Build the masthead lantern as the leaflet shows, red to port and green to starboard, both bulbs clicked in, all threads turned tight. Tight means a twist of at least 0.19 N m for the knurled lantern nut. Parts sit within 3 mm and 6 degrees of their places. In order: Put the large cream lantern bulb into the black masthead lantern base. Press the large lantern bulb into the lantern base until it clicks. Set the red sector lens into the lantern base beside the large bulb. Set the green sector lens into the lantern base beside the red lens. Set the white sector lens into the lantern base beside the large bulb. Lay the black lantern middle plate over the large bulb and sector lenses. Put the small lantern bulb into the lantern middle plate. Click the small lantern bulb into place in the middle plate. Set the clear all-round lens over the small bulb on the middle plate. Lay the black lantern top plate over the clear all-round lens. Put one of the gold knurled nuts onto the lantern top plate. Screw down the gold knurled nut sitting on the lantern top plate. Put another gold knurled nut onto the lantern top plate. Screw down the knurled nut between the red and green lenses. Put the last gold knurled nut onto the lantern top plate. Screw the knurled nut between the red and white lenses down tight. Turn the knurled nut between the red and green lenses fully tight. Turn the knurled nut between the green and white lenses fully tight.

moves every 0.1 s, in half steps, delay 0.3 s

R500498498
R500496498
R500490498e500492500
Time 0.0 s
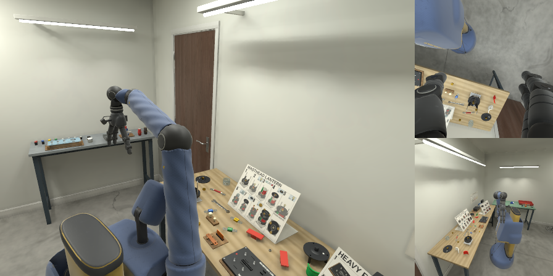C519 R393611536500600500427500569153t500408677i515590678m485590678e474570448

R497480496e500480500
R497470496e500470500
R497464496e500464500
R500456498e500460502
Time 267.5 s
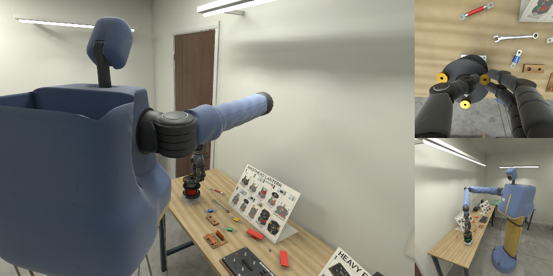C519 R490688597500600500533500405013t500481677i515517677m485515678e568553540

R499498496500594498500
R499498496500598500500
R499500494500602500500e509524494
R499498494500602500500
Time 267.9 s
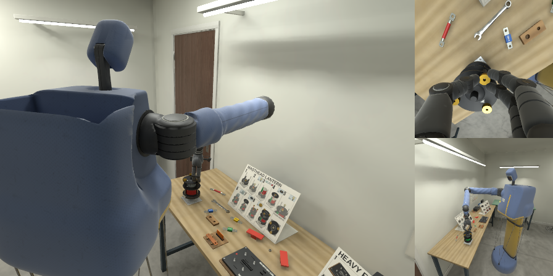C519 R491688597500600500466500406013t500480677i515516677m485515678e569556539

R499498494500602500500
R499498494500600500500
R499498494500600500500e505524495
R497498494500600500500
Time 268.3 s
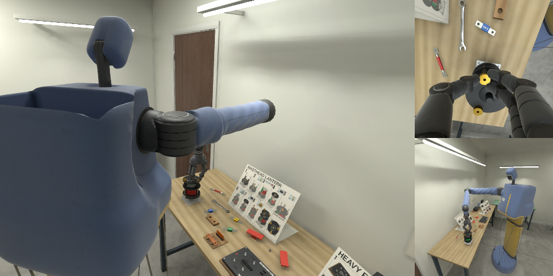C519 R491688597500600500412500452013t500480677i515516677m485515678e571561537

R497498493500602500500
R497498493500602500500e503526495
R495498495500602500500e503522495
R495498495500600500500
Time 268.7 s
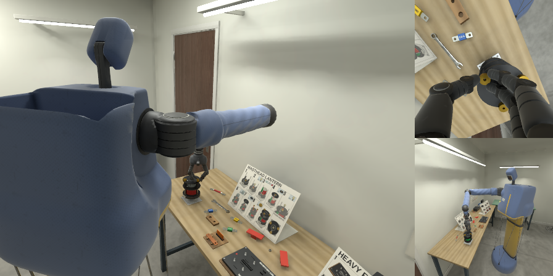C519 R491688596500600500403500523013t500481676i515517677m485515678e572566536

R495498495500602500500
R495498495500602500500e500522498
R495498497500602500500
R493498497500600500500
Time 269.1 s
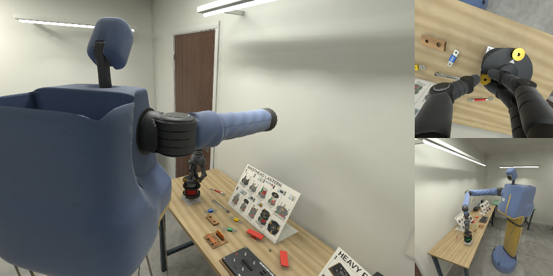C519 R491688596500600500443500582013t500481676i515517677m485516678e573571535

R493498497500594500500e501522496
R496498499500560500500
R496498499500524500500
Rt500508497i500496499m500494497
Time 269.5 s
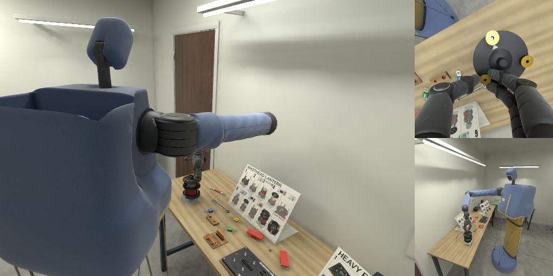C519 R491688596500600500510500599013t500481676i515517677m485516678e573575534

Rt500509497m500493497
R498496498t500507497m500494497
R498494498t500502499i500499499m500498499e502490500
R496490499500496500500t500499500i500501500m500501500e497472507
R496488499500468500500t500498500i500502500m500502500e496460509
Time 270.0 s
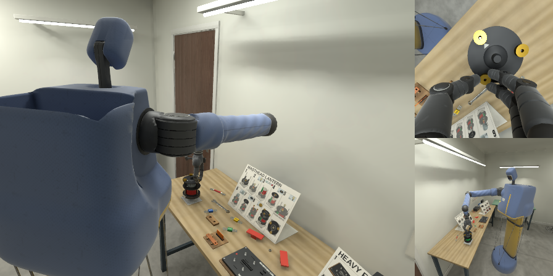C519 R491688596500600500521500598013t500481676i515517677m485516678e573575534

R498488498500438500500t500497500i500503500m500503500e497462507
R500490498500420500500t500496500i500504500m500504500e500472502
R498492498500410500500m500506500e498480502
R498492498500404500500e498482502
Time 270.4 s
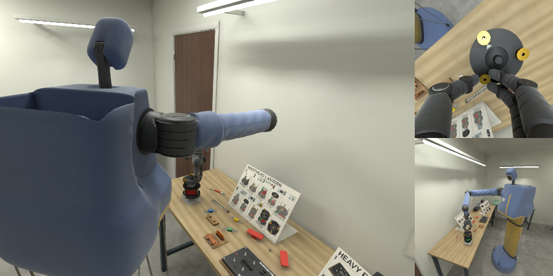C519 R491687596500600500499500600018t500479676i515519677m485518678e573568536

R498492498500400500500e497480505
R500496498500398500500i500501500m500501500e497482505
R498494500500398500500
R498498500500400498500e493480507
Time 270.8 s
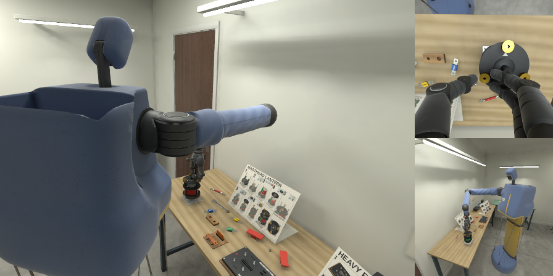C519 R491686595500600500437500578025t500475677i515523678m485524678e572563536

R498498498500400498500
R498496500500398500500e493476505
R498496500500398500500
R498496500500400500500
